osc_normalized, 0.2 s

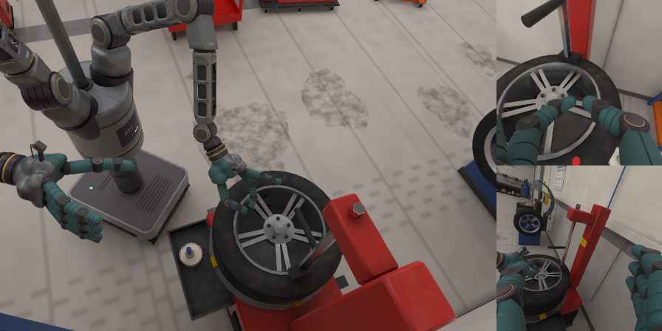R 544 -478 824, 96 24 -16, 28 -91 30, 202, tips 0 -119 232, 37 116 235, 0 116 235, -37 116 235. L 858 -162 417, 73 -37 -58, -45 -89 0, 12, tips 0 21 232, 37 -163 207, 0 -19 235, -37 -164 207. Camera 976 -725 1685, -13 50 -86, 91 40 10

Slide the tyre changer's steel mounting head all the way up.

[0.000, 0.000, 0.000, 0.000, 0.000, 0.000, -1.00, 0.000, 0.000, 0.000, 0.000, 0.000, 0.000, 0.000, 0.000, 0.000, 0.000, 0.000, 0.000, 0.239, 0.169, 0.085, -0.007, 0.002, -0.116, 0.89, 0.000, 0.000, 0.000, 0.000, 0.000, 0.000, 0.000, 0.000, 0.000, 0.000, 0.000, 0.000]
